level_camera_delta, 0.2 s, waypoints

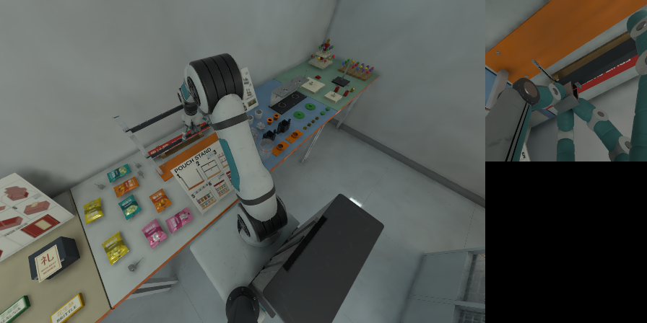R -275 645 682, -18 96 23, -68 -29 68, 13, tips 0 -15 147, 89 -29 145, 9 12 146, -9 11 147, -89 -29 145. Base. Camera 863, 0 82 57, 100 0 0

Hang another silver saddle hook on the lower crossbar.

R497500503500500500487t500510495i500500500m502495498r499493498l499500500 B500500500
